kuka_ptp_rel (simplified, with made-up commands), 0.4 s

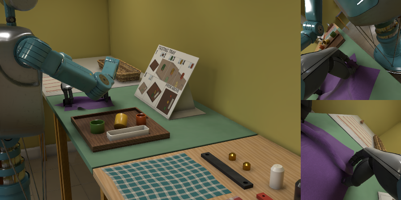R joints 63 2 -54 67 58 -67 -27, 550 75 816, 0 1 -100, 29 96 1, 52, tips 15 13 124, 21 80 125, 4 80 126. L joints 75 51 -86 117 96 -56 -51, 365 118 819, 1 -1 -100, 29 96 -1, 0, tips 16 -45 121, 21 -55 125, 3 -48 124. Torso joints 249. Base. Camera -462 -1595 1400, 59 75 -30, 78 -62 -2

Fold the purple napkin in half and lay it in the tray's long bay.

R: PTP_REL {A1 -0.32, A2 -0.28, A3 -0.09, A4 -1.05, A5 -0.01, A6 0.72, A7 -0.78}
R: GRIP(52.7)
L: PTP_REL {A1 -0.01, A2 -0.04, A3 0.02, A4 -0.17, A5 0.12, A6 -0.04, A7 -0.15}
